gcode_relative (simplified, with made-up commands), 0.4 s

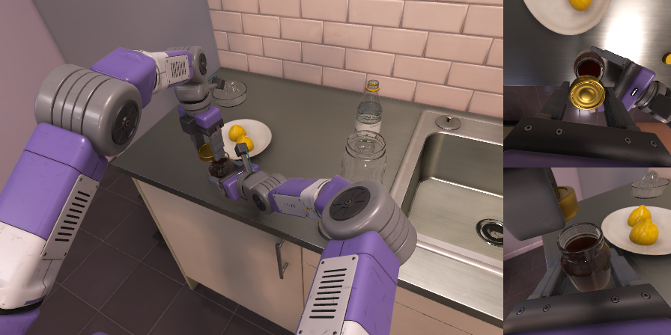R 609 181 953, 47 80 -37, 86 -50 0, 68. L 591 192 1052, 0 0 -100, -33 -94 0, 58. Camera 59 -196 1594, 64 34 -69, 36 -93 -12

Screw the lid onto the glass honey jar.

T1 G91 G1 X0.0 Y0.1 Z0.0 A0.0 B0.0 C0.0 S58.4
T2 G91 G1 X18.1 Y-6.9 Z-24.6 A0.0 B0.0 C0.0 S48.4
